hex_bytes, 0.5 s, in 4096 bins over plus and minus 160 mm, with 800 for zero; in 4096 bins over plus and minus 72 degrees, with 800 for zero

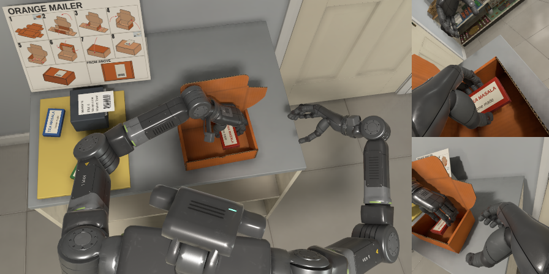R 307 1102 538, -76 62 -21, -27 0 96, 70, tips 15 4 124, 21 90 125, 4 89 125, -13 90 122, -28 92 108. L 102 1168 549, 1 100 -4, -98 0 -20, 50, tips 15 -12 124, 21 -77 125, 4 -77 125, -13 -77 122, -28 -90 109. Base. Camera 2048, 2 91 42, 100 -2 0

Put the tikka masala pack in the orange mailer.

8008008008008008004498008008008008008008008008008008008008008008007E6800A8F800800800A048008008008008008008008008008008177F3800800800800800800
